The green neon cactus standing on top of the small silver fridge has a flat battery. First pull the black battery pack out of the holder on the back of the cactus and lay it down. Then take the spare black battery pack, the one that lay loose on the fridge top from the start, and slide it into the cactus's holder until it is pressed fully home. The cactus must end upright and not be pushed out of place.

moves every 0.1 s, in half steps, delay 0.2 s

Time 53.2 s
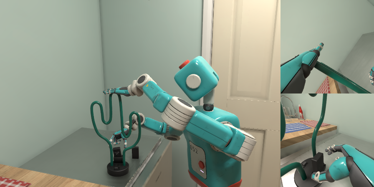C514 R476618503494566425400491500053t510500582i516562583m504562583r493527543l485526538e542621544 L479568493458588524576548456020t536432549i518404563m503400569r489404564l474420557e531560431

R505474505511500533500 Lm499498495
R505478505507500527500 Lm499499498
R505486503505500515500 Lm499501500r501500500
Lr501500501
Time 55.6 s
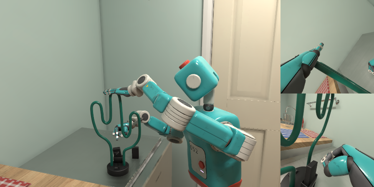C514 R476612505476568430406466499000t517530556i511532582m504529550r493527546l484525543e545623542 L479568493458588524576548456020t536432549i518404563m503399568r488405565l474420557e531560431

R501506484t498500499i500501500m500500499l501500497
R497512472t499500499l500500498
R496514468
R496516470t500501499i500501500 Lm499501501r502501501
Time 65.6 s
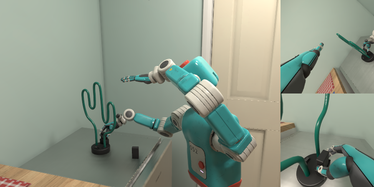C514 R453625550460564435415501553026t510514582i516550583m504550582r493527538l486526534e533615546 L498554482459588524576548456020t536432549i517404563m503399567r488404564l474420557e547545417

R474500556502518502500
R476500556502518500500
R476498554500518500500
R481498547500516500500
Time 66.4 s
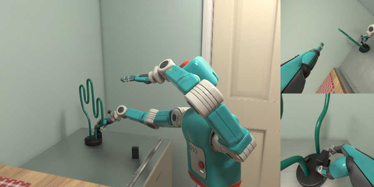C514 R443625570446564446430500571026t511514582i516549583m504549582r493527538l486526534e517603544 L498554482459588524576548456020t536432549i517404563m503399567r488404564l474420557e547545417

hold
hold
hold
hold
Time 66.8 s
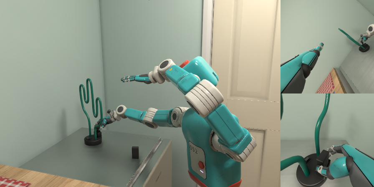C514 R443625571446565446430500571026t511514582i516549583m504549582r493527538l486526534e517603544 L498554482459588524576548456020t536432549i517404563m503399567r488404564l474420557e547545417

L504498497
hold
hold
Rt501526490i499487497m499487496l500501500 L504500497
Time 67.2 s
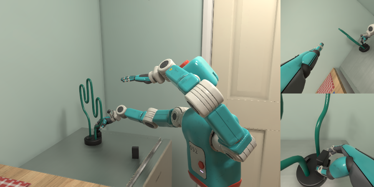C514 R443625571446565446430500571026t511514582i516549583m504549582r493527538l486526534e517603544 L498554482459588524576548456020t536432549i517404563m503399567r488404564l474420557e547545417

Rt500513497i500494499m499494499
Rt500499500i499500500m501500500l500499500
Rt500498500i500502500m501502500l500499500
Rt500496500i500504500m500504500
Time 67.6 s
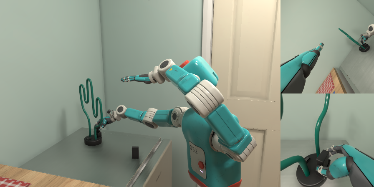C514 R443625571446565446430500571028t511513582i516550583m504550583r493527538l485527534e517603544 L498554482459588524576548456020t536432549i517404563m503399567r488404564l474420557e547545417

Rt500490499i500509500m500509500r500500501l500500501
Rt500492499i500506500m500506500r500499502l501500502
Rt499496500i500502500m500502500r500500504l501500504
Rt499498500i500501500m500501500r500500503
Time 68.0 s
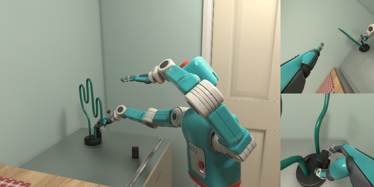C514 R442625571446565446430500571043t511505582i516558583m505558583r493526539l485526535e517603544 L498554482459588524576548456020t536432549i517404563m503399567r488404564l474420557e547545417

R513488504
R523474514r500500501l500500501
R538458527t500497500i500503500m500504500r500500501l500500501
R550448537t500499500i500501500m499501500r500500501l500500501
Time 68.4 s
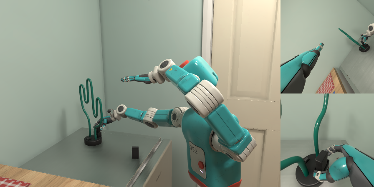C514 R444623572446565446430500571046t510503582i516559583m505558583r493526542l486526538e518602545 L498554482459588524576548456020t536432549i517404563m503399567r488404564l474420557e547545417

R556444544t500496500i500504500m499504500r500500501
R556446546t500499500i500501500m500501500
R548454535t500497500i500503500m500503500
R534468520500498500500e492452500 Le498502502
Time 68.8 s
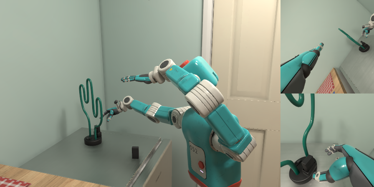C514 R454612582446564446430500571052t510500582i516562583m504562583r493526543l486526539e521594548 L498554482459588524576548456020t536432549i517404563m503399567r488404564l474420557e547545417

R525480511502500500500e487462496
R518488507e491480496
Re495494497
hold
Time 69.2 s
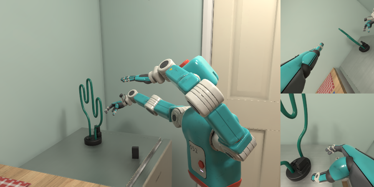C514 R459608586446565447430500571056t510498582i516564583m504564583r493526543l486526539e520587548 L498554482459588524576548456020t536432549i517404563m503399567r488404564l474420557e547545417

hold
hold
hold
hold
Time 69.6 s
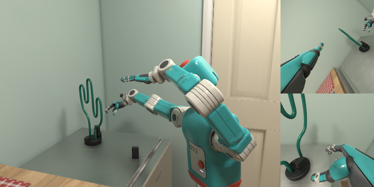C514 R459608586446565447430500571056t510498582i516564583m504564583r493526543l486526539e520587548 L498554482459588524576548456020t536432549i517404563m503399567r488404564l474420557e547545417

hold
hold
hold
hold
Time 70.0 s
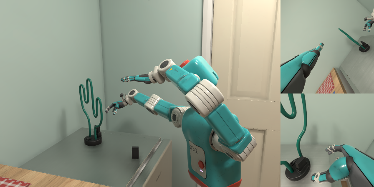C514 R459608586446565447430500571056t510498582i516564583m504564583r493526543l486526539e520587548 L498554482459588524576548456020t536432549i517404563m503399567r488404564l474420557e547545417

hold
hold
hold
hold
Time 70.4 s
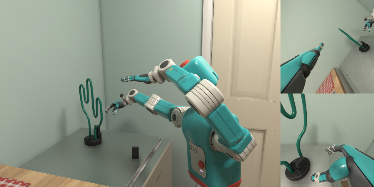C514 R459608586446565447430500571056t510498582i516564583m504564583r493526543l486526539e520587548 L498554482459588524576548456020t536432549i517404563m503399567r488404564l474420557e547545417

hold
hold
hold
hold
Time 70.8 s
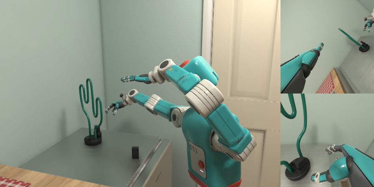C514 R459608586446565447430500571056t510498582i516564583m504564583r493526543l486526539e520587548 L498554482459588524576548456020t536432549i517404563m503399567r488404564l474420557e547545417

hold
hold
hold
hold
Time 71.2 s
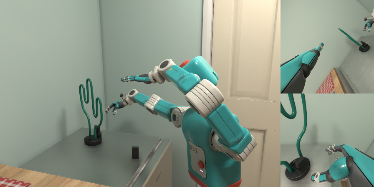C514 R459608586446565447430500571056t510498582i516564583m504564583r493526543l486526539e520587548 L498554482459588524576548456020t536432549i517404563m503399567r488404564l474420557e547545417

done
